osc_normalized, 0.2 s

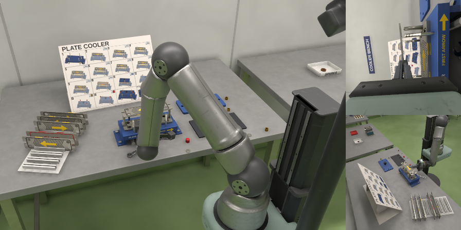R 199 -491 118, -26 -97 0, -1 0 -100, 2. Camera 461 558 856, -27 -77 -57, -95 32 2

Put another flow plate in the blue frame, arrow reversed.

[0.002, 0.005, -0.021, 0.000, 0.000, 0.000, 1.00]
